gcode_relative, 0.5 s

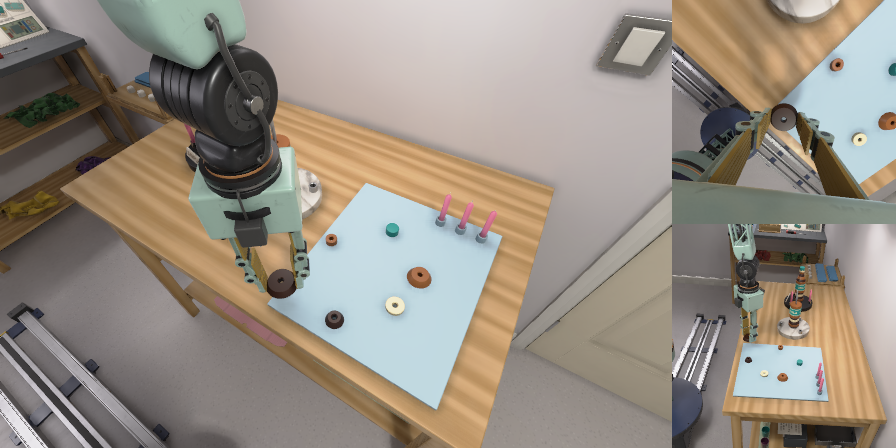R 552 -42 83, 1 0 -100, 61 -79 1, 52. Camera 365 -294 567, 53 36 -76, 53 -85 -3

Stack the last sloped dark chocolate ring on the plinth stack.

G91 G1 X64.4 Y50.0 Z78.0 A0.0 B0.0 C0.0 S44.2
